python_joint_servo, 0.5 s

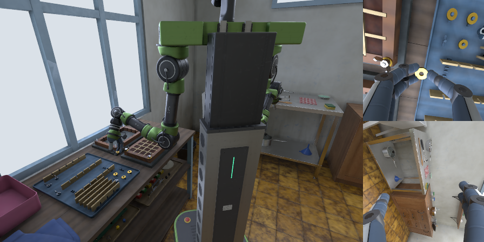R joints 48 2 131 0 -99 0, 432 -609 306, 65 -71 -28, 19 -21 96, 126, tips 0 -75 146, 12 74 147, -12 74 147. L joints 57 0 111 -43 -109 -102, 223 565 93, -1 -1 -100, -87 50 0, 12, tips 0 14 144, 12 -16 146, -12 -15 146. Torso joints 620. Base. Camera -791 317 721, 91 -14 -40, -15 -99 -1
right.servo_j([0.838, 0.042, 2.285, 0.004, -1.735, -0.001])
right.gripper.move(0.126)
right.move_thumb(0.000, -0.075, 0.146)
right.move_index(0.012, 0.074, 0.147)
right.move_middle(-0.012, 0.074, 0.147)
left.servo_j([0.987, 0.006, 1.938, -0.745, -1.899, -1.778])
left.gripper.move(0.012)
left.move_thumb(0.000, 0.014, 0.144)
left.move_index(0.012, -0.016, 0.146)
left.move_middle(-0.012, -0.015, 0.146)
torso.move(0.620)
base.move(0.000, 0.000, 0.000)

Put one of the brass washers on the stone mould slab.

right.servo_j([0.840, 0.041, 2.287, 0.006, -1.736, -0.002])
left.servo_j([0.814, 0.284, 1.599, -0.708, -1.876, -1.720])
left.gripper.move(0.000)
left.move_thumb(0.000, 0.001, 0.139)
left.move_index(0.012, -0.004, 0.142)
left.move_middle(-0.012, -0.004, 0.142)
